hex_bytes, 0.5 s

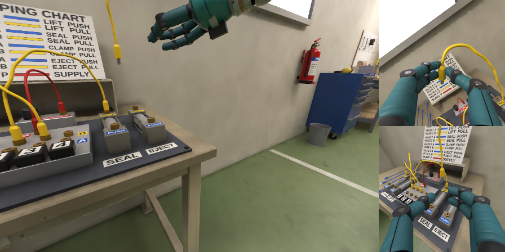R -59 -65 364, -85 32 41, 44 0 90, 24, tips 0 -21 145, 12 20 146, -12 20 147. L -280 -389 353, -38 11 92, 78 57 26, 8, tips 0 14 145, 12 -11 146, -12 -12 146. Base. Head -25 20. Camera 196, 0 34 94, 100 0 0

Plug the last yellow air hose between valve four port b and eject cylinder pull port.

800800800800800800CFF800800800800800800800800800800800800800800800FFF800800800800800800800800800800800800800800
